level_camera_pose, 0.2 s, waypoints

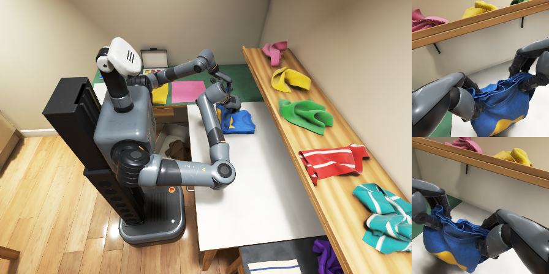R 158 701 788, -7 93 37, 99 1 17, 2, tips 16 43 121, 25 60 125, 6 62 125, -13 55 121. L 140 704 895, 5 93 -37, -99 -2 -17, 0, tips 16 -43 121, 24 -57 125, 6 -61 124, -13 -49 119. Base. Camera 1721, 4 77 64, 100 -5 0
R540675447493593537599501517002t500500500i500500500m500500500r500500500 L535676474505593463401498483000t500500500i500500500m500500500r500500500 B500500500

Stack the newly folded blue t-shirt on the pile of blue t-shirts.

R543678447494592538599500516000t506530484i498478490m500488495r500500501 L539678474506593463401499484000t506471484i498522490m500510495 B500500501
